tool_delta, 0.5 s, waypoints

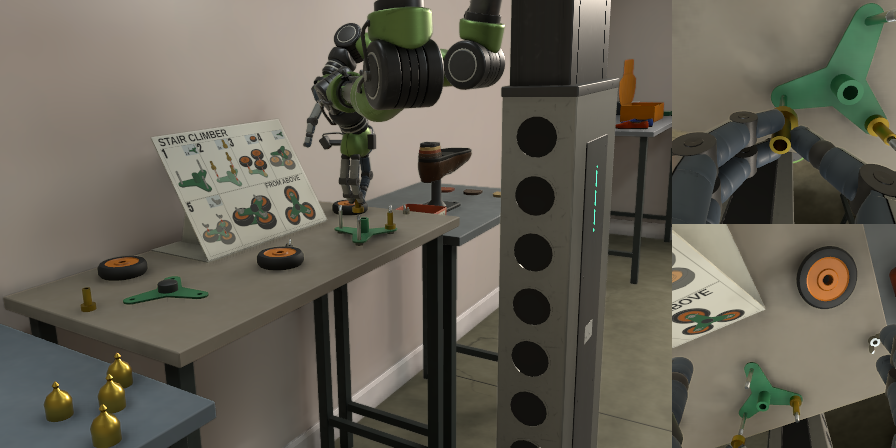R -16 193 1658, 0 100 0, 81 0 59, 126, tips 0 -75 146, 12 74 147, -12 74 147. L 36 290 1408, -1 100 -3, 49 3 87, 3, tips 0 12 145, 12 -8 146, -12 -8 147. Base. Camera 398, -1 24 97, 100 4 0

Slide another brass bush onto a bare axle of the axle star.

R500500500500500500500 L501500519502499500497t500496499i500503499m500502499 B500500500
